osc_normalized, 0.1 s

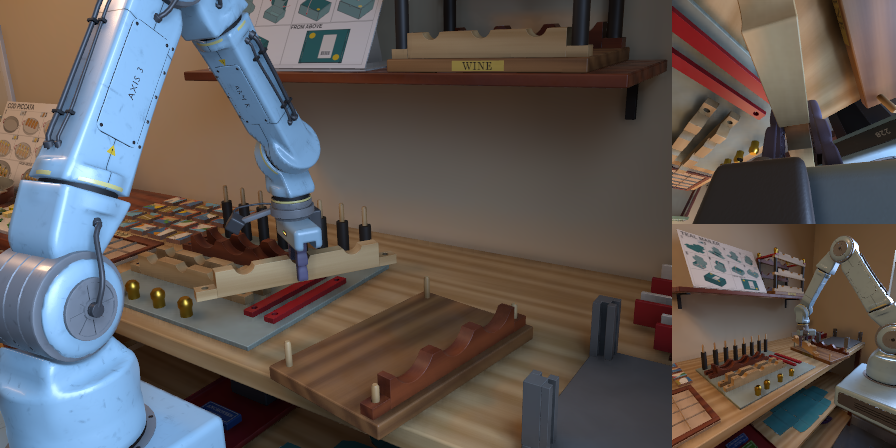R 476 26 106, 0 0 -100, -51 -86 0, 22. Camera -258 -655 492, 74 60 -30, 61 -79 -6

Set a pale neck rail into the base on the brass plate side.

[0.011, -0.136, -0.009, 0.005, 0.001, 0.120, 1.00]
